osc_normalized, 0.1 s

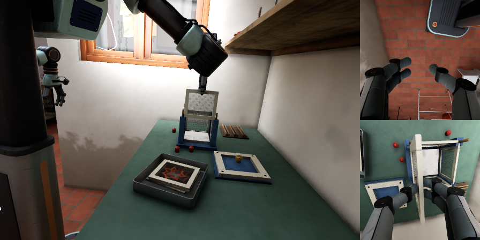R 479 -439 317, 18 4 -98, 97 17 19, 4, tips 0 -11 145, 12 10 146, -12 10 146. L 264 257 204, 2 2 -100, -99 -11 -2, 32, tips 0 25 145, 12 -24 147, -12 -24 147. Base. Camera -464 -566 437, 93 23 -28, 26 -96 7

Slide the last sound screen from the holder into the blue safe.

[0.000, 0.000, -0.018, 0.000, 0.000, 0.000, 1.00, 0.000, 0.000, 0.000, 0.000, 0.000, 0.000, 0.000, 0.000, 0.000, 0.000, 0.000, 0.000, 0.000, 0.000, 0.000, 0.49, 0.000, 0.000, 0.000, 0.000, 0.000, 0.000, 0.000, 0.000, 0.000, 0.000, 0.000, 0.000]
